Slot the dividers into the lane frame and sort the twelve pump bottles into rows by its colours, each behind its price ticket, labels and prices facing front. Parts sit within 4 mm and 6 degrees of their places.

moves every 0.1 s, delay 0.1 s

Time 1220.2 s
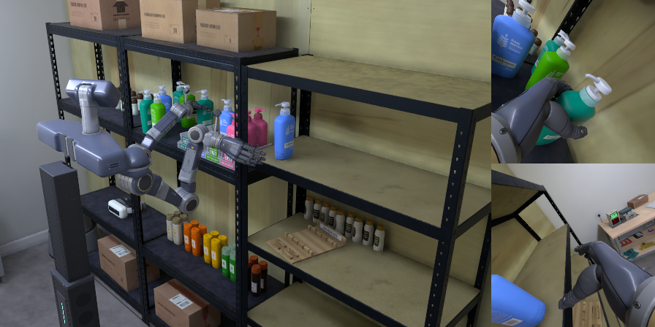C522 R511660694589535530533497406096t511487622i522612622m504614625r486613619l471606601e437719707 L447668888582522553554500416077t515499624i521407625m504407625r488407622l472407608e374701791

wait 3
L497500499
hold
hold
L498499499
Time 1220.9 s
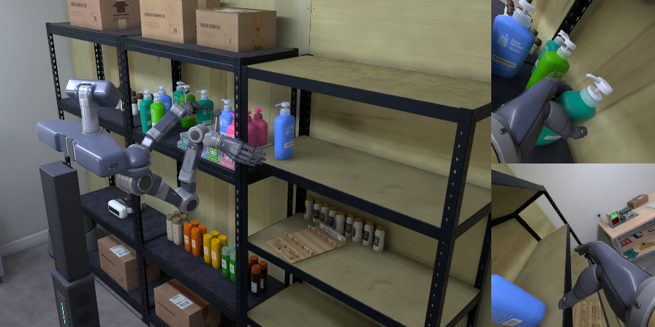C522 R511660694589535530533497406096t511487622i522612622m504614625r486613619l471606601e437719707 L446668888582522553554500416077t515499624i521407625m504407625r488407622l472407608e374701791

hold
Lt500495500i500503500m500504500r500503500l500504501
Lt500487500i500511500m500512500r500512500l500512501
Lt500486500i500512500m500512500l500513501
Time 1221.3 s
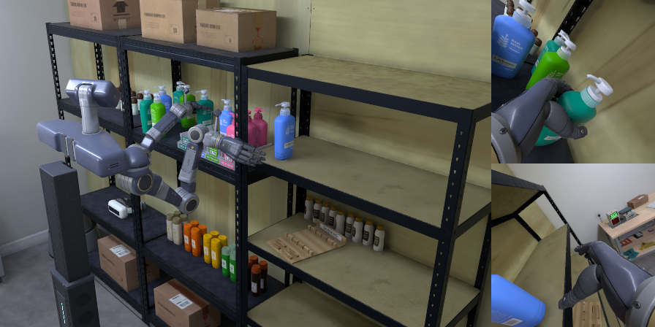C522 R511660694589535529533497406096t511487622i522612622m504614625r486613619l471606601e437719707 L446668889582522553554500416073t515497624i521409625m504409625r488408622l473410609e374701791

Lt500487500i500512500m500512500r500512500
Lt500498500i499500500m500499500r500504500l500500499
Lt501482498i500505499m500501499
Lt502465493i499513498m500505498r500504499l500498500
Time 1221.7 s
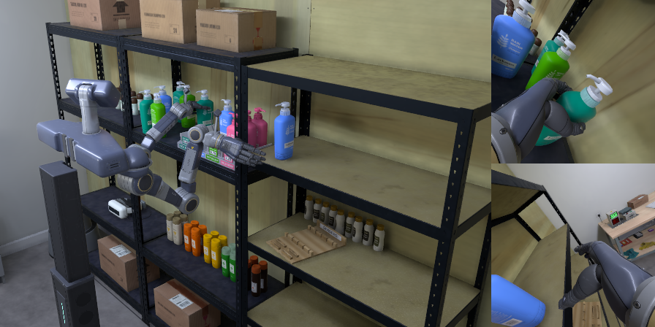C522 R511660694589535529533497406096t511487622i522612622m504614625r486613619l471606601e437719707 L446668888582522553554500416058t515491624i521418626m504418625r488419622l473420609e374701791

Lt503457488i500520497m500510498r500505499
Lt502460489m500511498r500506499l500501500
Lt502458487i500525495m500515497l500503500
Lr501507499
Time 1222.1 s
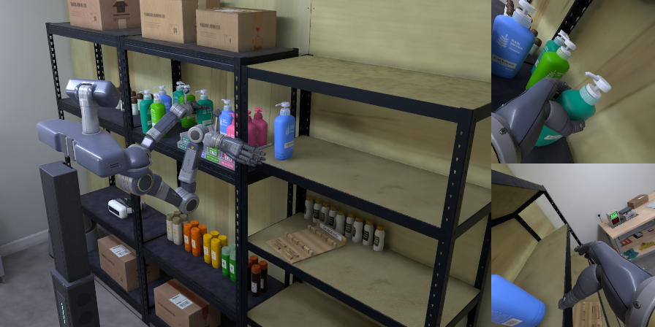C522 R511660694589535530533497406096t511487622i522612622m504614625r486613619l471606601e437719707 L446668888582522553554500416053t517485624i521418625m504418625r487418621l473419609e374701791

Ll500503500
L499499499t502459487i499524496m500514498
L499498499t501462489i499522497m500512498
L499495498t501463490i500520497r500505500l500502500
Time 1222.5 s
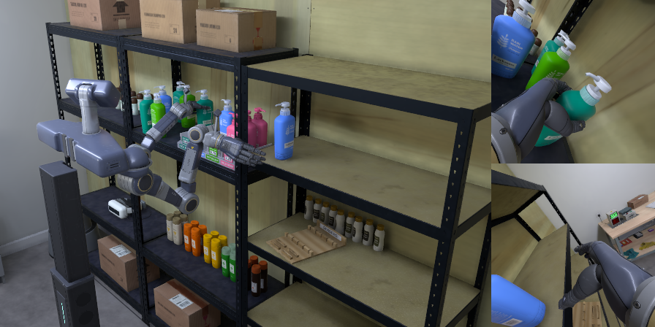C522 R511660694589535530533497406096t511487622i522612622m504614625r486613619l471606601e437719707 L446668889582522553554500416052t516486624i520419625m504419625r488419621l472421609e374701791

L500491498t500465491i500519497m501511498
L499486496500500500500t500467491i500518497
L497482491t501468492m501510498
L491484484t502469493i500517498
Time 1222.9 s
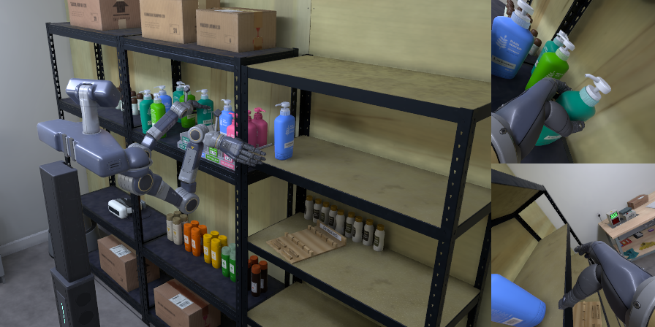C522 R512660695589535529533497406096t511487622i522612622m504614625r486613619l471606601e437719707 L446666889581523553555500416053t514487624i520419625m504419625r487419622l472420609e375699791

L486487478i501516498r501505499e495510499
L482490474501501500500t503468493
L481492472
L479495470
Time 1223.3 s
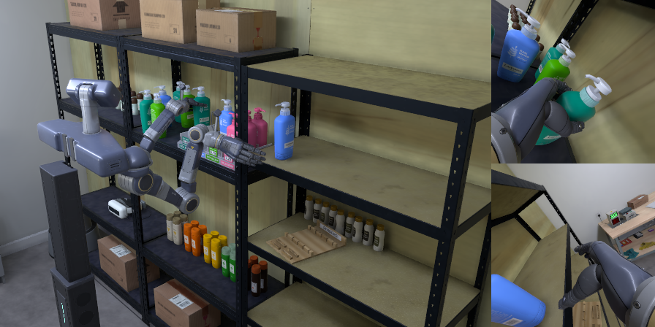C522 R511660694589535529533497406096t511487622i522612622m504614625r486613619l471606601e437719707 L440662879582523553554500416053t514487624i521420625m504419625r487419621l472420609e372707789

L477494467500501500500t504466492i500517497
L475494464501502500500
L473495461501503500500t504465491
L472499461501505500500
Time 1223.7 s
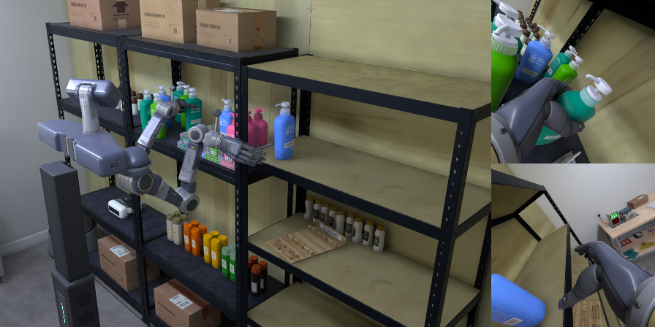C522 R511660694589535529533497406096t511487622i522612622m504614625r486613619l471606601e437719707 L430661865583523551552501415053t514487624i521420625m504419625r487419621l472420609e369716785

L472502463502508500500e482522493
L476504468502508500500
L480504474501507500500
L484503479501506500500
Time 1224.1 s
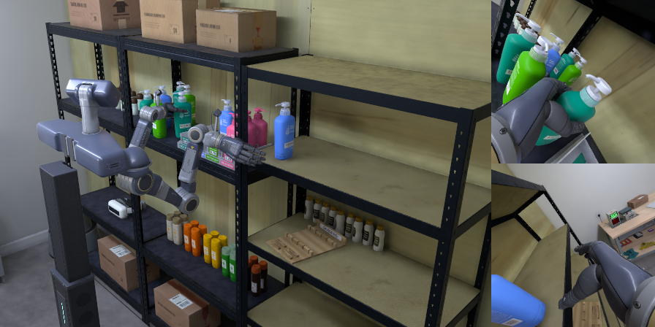C522 R511660694589535529533497406096t511487622i522612622m504614625r486613619l471606601e437719707 L419663850588522543543503410053t514487624i521420625m504419625r487419621l472420609e362725781

L488502484501505501500
L494500490
L497498495500501500500
hold
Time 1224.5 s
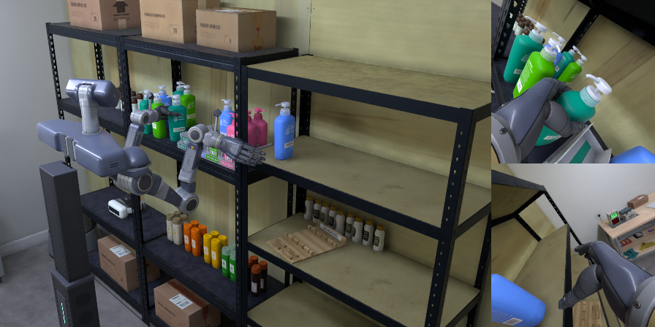C522 R511660694589535529533497406096t511487622i522612622m504614625r486613619l471606601e437719707 L415664845590522538538504408053t514487624i521420625m504419625r487419621l472420609e360728780

hold
L499501499499500499500
L499504499
L499505498499499500500
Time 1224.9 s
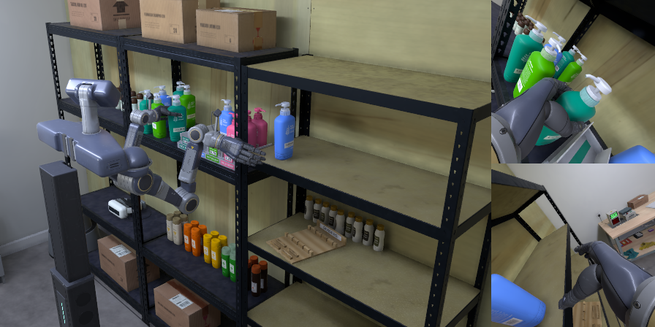C522 R511660694589535529533497406096t511487622i522612622m504614625r486613619l471606601e437719707 L415665845590522538538502408053t514487624i521420625m504419625r487419621l472420609e359729779

L499504498499499500500
L499503498
L499501498
L499499497t505465491
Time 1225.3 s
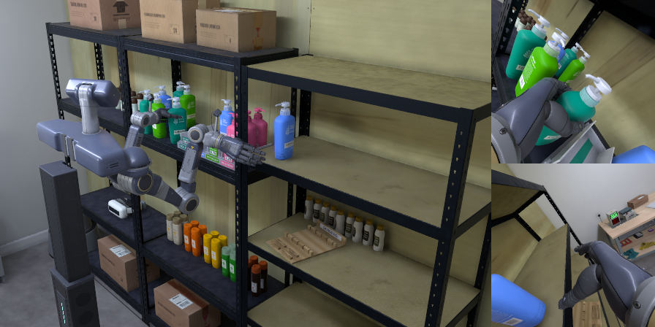C522 R511660694589535529533497406096t511487622i522612622m504614625r486613619l471606601e437719707 L415668846590522538539501408053t514487624i521420625m504419625r487419621l472420609e359730778

hold
hold
L499498498
hold
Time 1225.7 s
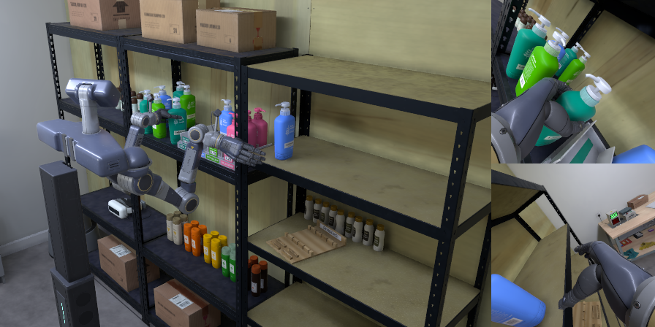C522 R511660694589535529533497406096t511487622i522612622m504614625r486613619l471606601e437719707 L415668845590522538539501408053t515487624i521419625m504419625r488419621l472421609e359730778

hold
hold
L499498497
hold
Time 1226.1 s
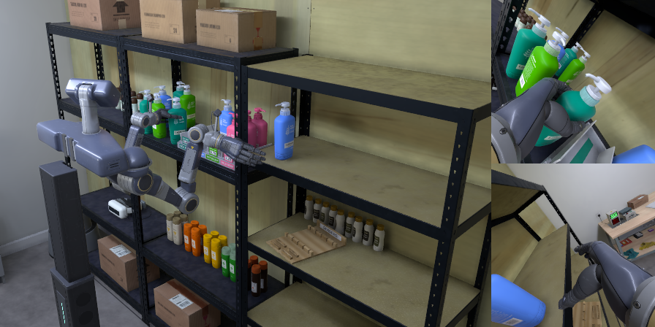C522 R511660694589535529533497406096t511487622i522612622m504614625r486613619l471606601e437719707 L415668845590522538539501408053t516487624i521419625m504419625r488419621l472421609e359730778

hold
hold
L499499498t501482497i500509499m500505499r500502500l500501500
Lt499500500i500501500m500501500r500500501l500499500
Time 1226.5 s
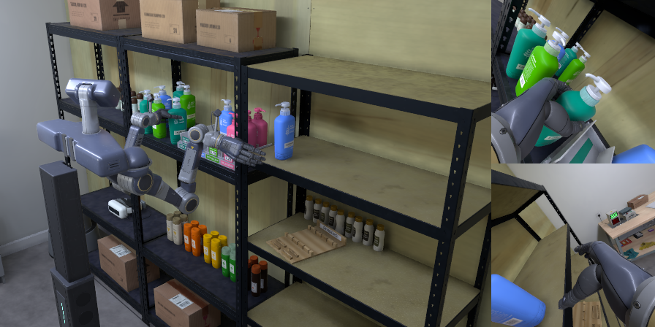C522 R511660694589535529533497406096t511487622i522612622m504614625r486613619l471606601e437719707 L415668845590522538539501408053t516487624i521419625m504419625r488419621l472421609e359730778

Lt500501500i500499500m500498500r500498500l500498500
Lt500502500i500497500m500497500r500497500l500497500
Lt501502500i500496500m500496500r500496499l500496500
Lt501507500i500492500m500492500r500492500l500491500
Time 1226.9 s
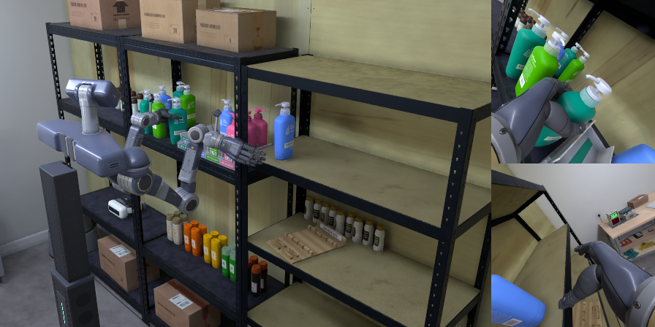C522 R511660694589535530533497406096t511487622i522612622m504614625r486613619l471606601e437719707 L415668845590522538539501408060t515491624i521416625m504416625r487416621l472418609e359730778

Lt501512499i500489500m500489500r500490500l500487498
Lt500508500i500493500m500493500r500493500l500491498
Lt499503500
hold
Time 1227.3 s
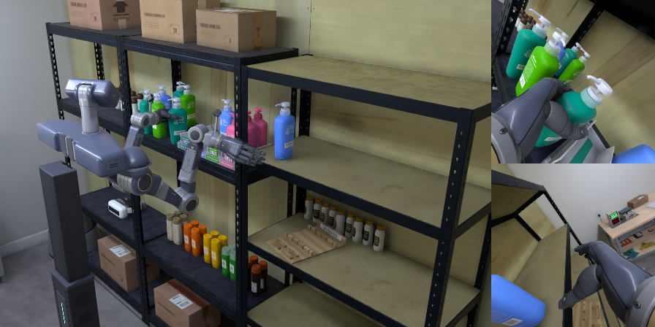C522 R511660694589535529533497406096t511487622i522612622m504614625r486613619l471606601e437719707 L415668845590522538539501408079t515501624i521407625m504407625r487407621l472406607e359730778

Ll500501501
Lt500499500
Lt500499500
Ll500499500
hold
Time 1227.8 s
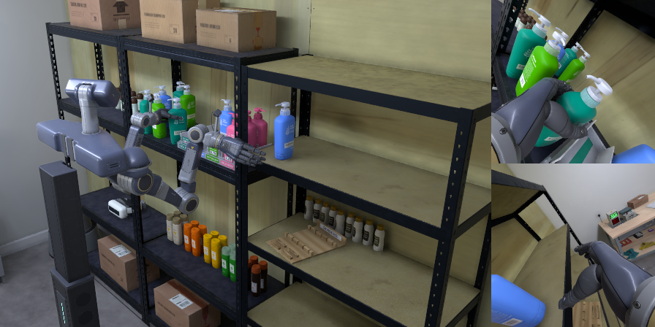C522 R511660694589535530533497406096t511487622i522612622m504614625r486613619l471606601e437719707 L415668845590522538539501408077t515499624i521407625m504407625r487407621l472406608e359730778

L496499498t500508500i500492500m500492500r500491500l500492496
L491499495t500513499i500489500m500487500r500490500l500489495
L484499492
L479499490i500494499r500494500
L476500488500499499500r500495500
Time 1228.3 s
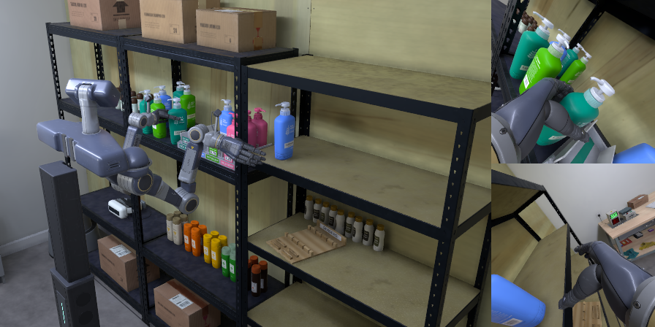C522 R511660694589535529533497406096t511487622i522612622m504614625r486613619l471606601e437719707 L410668843590522538539501408096t515511623i521396625m504395625r487398621l472397603e357731777

L474501485500497499500
L477503484500493500500e494507493
L482505483499488499500e498508490
L489505483499484498500e504506488
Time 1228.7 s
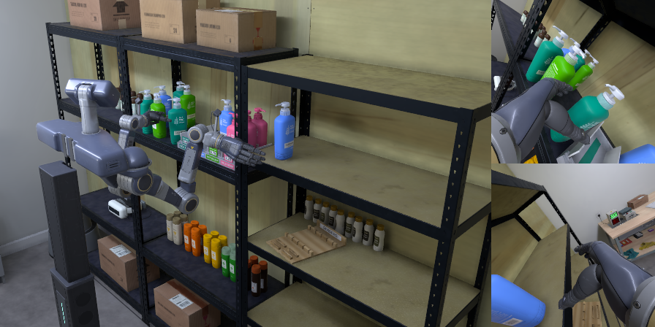C522 R511660694589535529533497406096t511487622i522612622m504614625r486613619l471606601e437719707 L400669837586521545546500411096t515512623i521395625m504394625r487393621l472396602e354735773

L496504485499483499500
L502504489499482500500
L507503492499482500500
L510502493499482500500
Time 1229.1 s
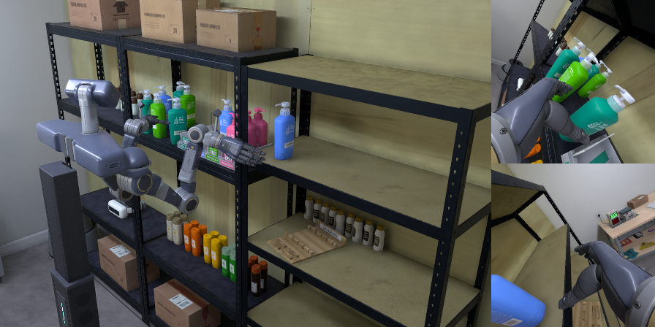C522 R511660694589535529533497406096t511487622i522612622m504614625r486613619l471606601e437719707 L398672833572521566568498427096t515512623i521395625m504394625r487393621l472396602e359735769

L513501493500482500500
L515500492501482501500
L516500492500482501500
L516500493500482501500
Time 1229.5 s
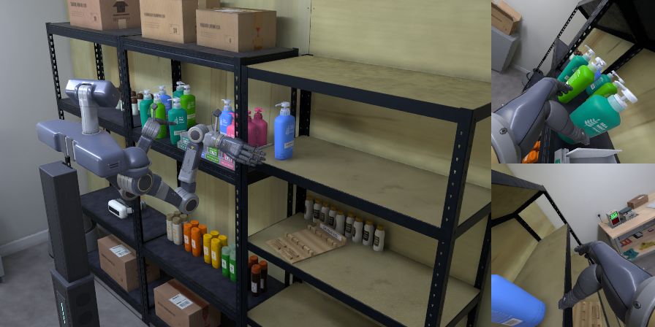C522 R511660694589535529533497406096t511487622i522612622m504614625r486613619l471606601e437719707 L404672830550522584586499449096t515512623i521395625m504394625r487393621l472396602e368730768

L516500494500482500500e526485490
L516500494500483500500e529485483
L515500494500484501500e526484485
L512500495500485501500e522483488
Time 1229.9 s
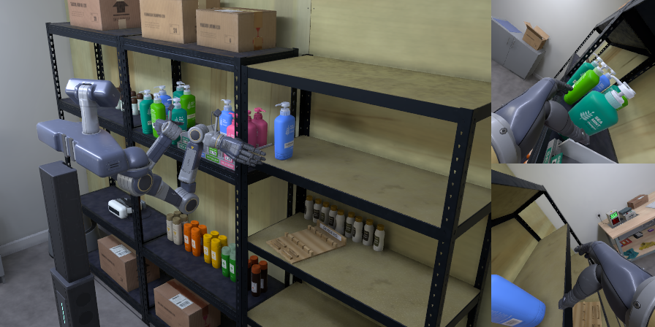C522 R511660694589535529533497406096t511487622i522612622m504614625r486613619l471606601e437719707 L411673828526522594597499474096t515512623i521395625m504394625r487393621l472396602e380723763

L510500496500488500500e519484488
L507500501500492500500e515487491
L503500507500495500500e509491496
L501500508e505494499
